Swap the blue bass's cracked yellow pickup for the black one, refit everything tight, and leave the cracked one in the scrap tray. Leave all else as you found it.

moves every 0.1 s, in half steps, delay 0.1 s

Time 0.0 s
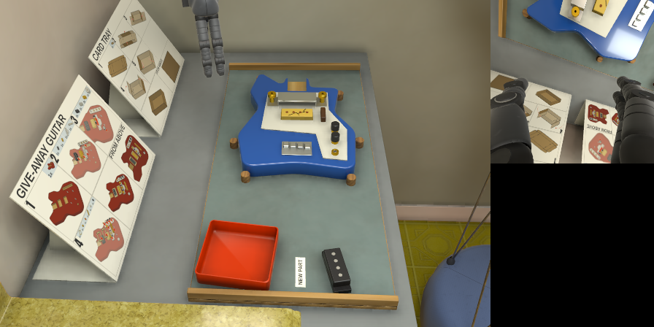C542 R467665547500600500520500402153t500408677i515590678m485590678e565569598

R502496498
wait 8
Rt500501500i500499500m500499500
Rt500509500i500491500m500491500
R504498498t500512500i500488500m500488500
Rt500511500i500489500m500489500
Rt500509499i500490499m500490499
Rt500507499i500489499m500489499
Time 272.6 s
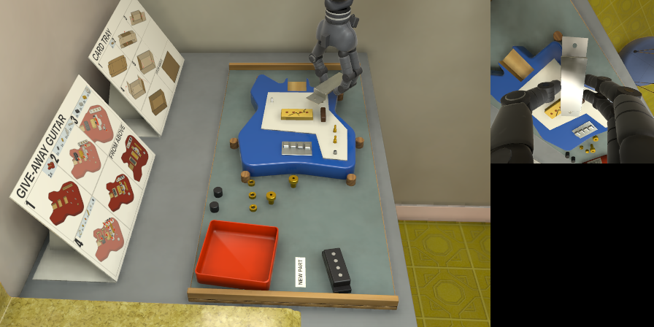C542 R549694548500600500576500435036t500470676i515529678m485529678e653585573

R537496488498462500500
R537496490500462500500
R537496490500462500500
R539496490500462498500
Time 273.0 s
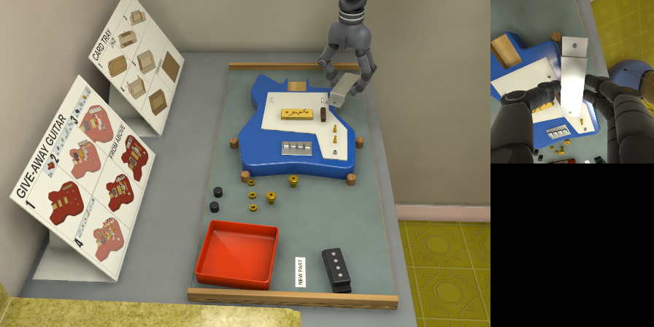C542 R557694546499600500591501459036t500470676i515529678m485529678e660586575

R539500490500464498500
R537510488500462500500e529510510
R537522490498462500500e527516512
R529546492498474500500e513526513
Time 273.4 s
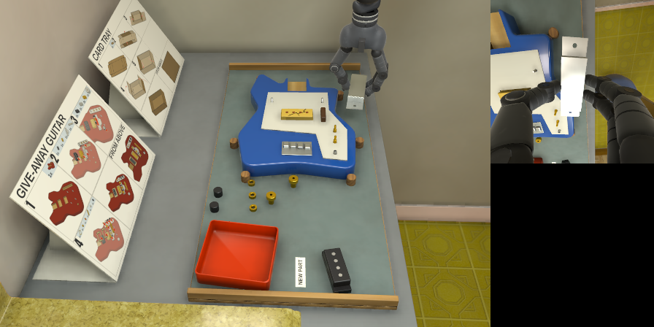C542 R564696544500600500599500484036t500470676i515529678m485529678e666587576

R514568495500488500500e495534514
R504570496e489534513
R500560498e487532511
R502544498
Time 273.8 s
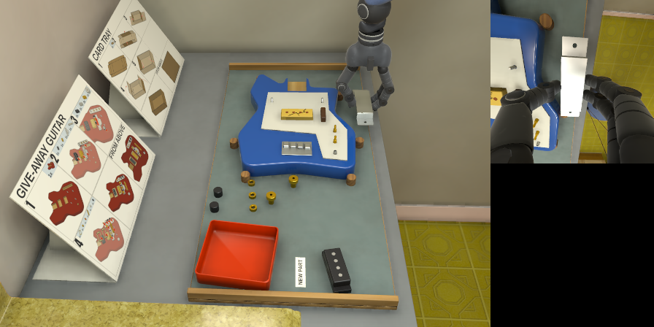C542 R566710544500600500600500493036t500470676i515529678m485529678e664593579

R504532496e497532512
R502516496e499528510
hold
hold
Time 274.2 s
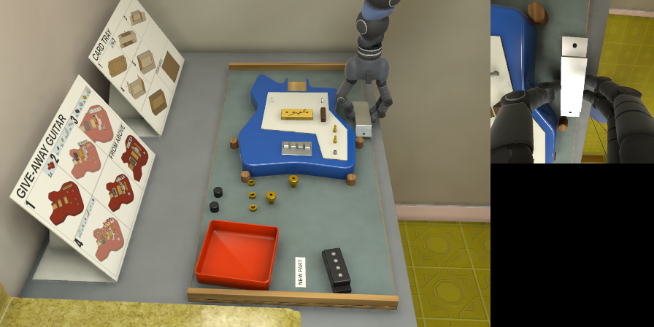C542 R567717544500600500600500492036t500470676i515529678m485529678e663597580

hold
hold
R500498498
R500500498
R502504498
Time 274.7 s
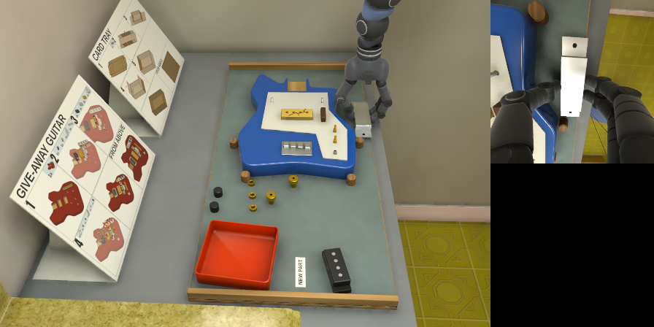C542 R567717544500600500600500492036t500470676i515529678m485529678e663598580

R502504498
R502504498
R500504498
R500502496
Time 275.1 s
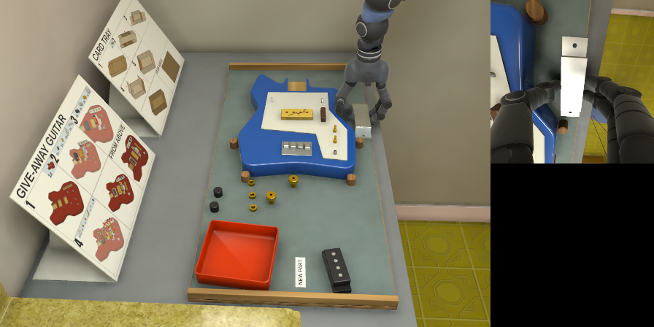C542 R567718544500600500600500492036t500470676i515529678m485529678e663598580

R502496498
R502496498
hold
hold
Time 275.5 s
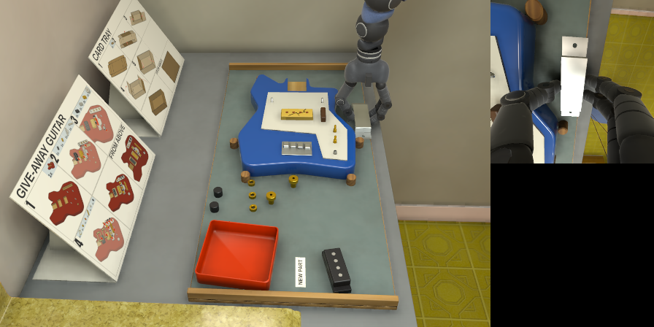C542 R567718544500600500600500492036t500470676i515529678m485529678e663598580

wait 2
Rt500507498i500493498m500494498
Rt500502500i500498500m500498500
Rt500499500i500501500m500501500
Rt500498500i500503500m500503500
Rt500497500i500504500m500504500
Rt500497500i500504500m500504500
Ri500504500
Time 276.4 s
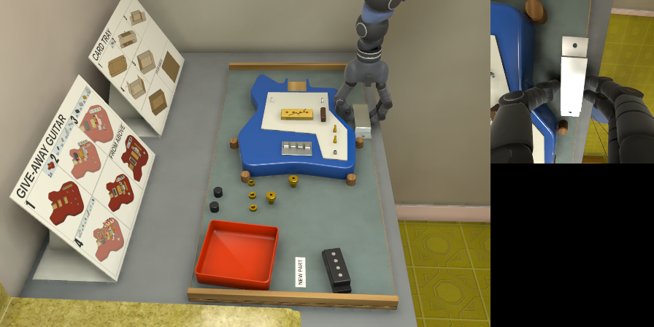C542 R567718544500600500600500492044t500466677i515533678m485533678e663598580

Rt500498500
Ri500501500
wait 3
R500480498
R500460498
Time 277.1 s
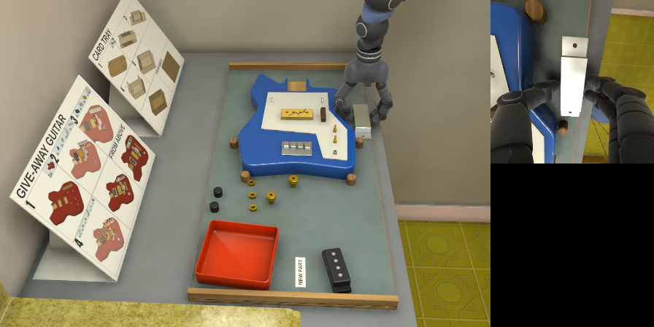C542 R567717544500600500600500492047t500465677i515535678m485534678e663598580

R500440496
R498428496t500499500e512474493
R484422493e497464486
R467426486t500504500i500495500m500496500e477462481
